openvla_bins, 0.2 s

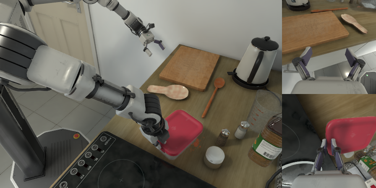R 64 165 712, 22 57 79, 71 -65 27, 12. L 97 -242 1207, 58 80 -17, -75 44 -49, 96. Camera 1609, 0 -73 -68

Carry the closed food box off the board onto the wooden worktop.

128 131 131 128 128 128 0 128 128 128 128 128 128 253
